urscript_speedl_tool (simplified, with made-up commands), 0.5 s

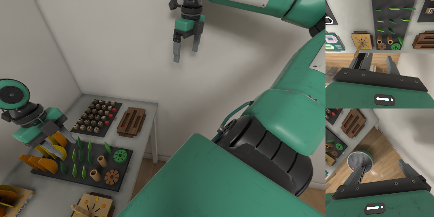R 91 252 545, 0 100 0, 67 0 74, 110. L -312 421 242, 27 96 -12, 38 0 92, 42. Base. Camera 654, 0 71 70, 100 0 0

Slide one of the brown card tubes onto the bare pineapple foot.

right: speedl(in_tool([0.000, 0.000, 0.000, 0.00, 0.00, 0.00]), a=5)
right: rq_move(0)
left: speedl(in_tool([0.001, -0.006, 0.245, -0.14, -0.31, -0.35]), a=5)
left: rq_move(157)
set_base([0.000, 0.000, 0.000])
